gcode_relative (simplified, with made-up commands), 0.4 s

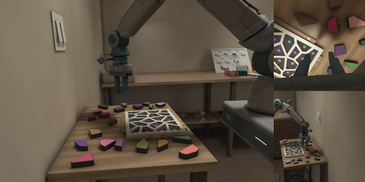R 565 -228 109, -1 1 -100, 64 -77 -1, 42. Base. Camera 494 641 288, 1 -98 -20, -100 0 -3

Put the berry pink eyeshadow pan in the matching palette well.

G91 G1 X61.9 Y7.3 Z-42.1 A0.1 B0.1 C6.6 S42.4
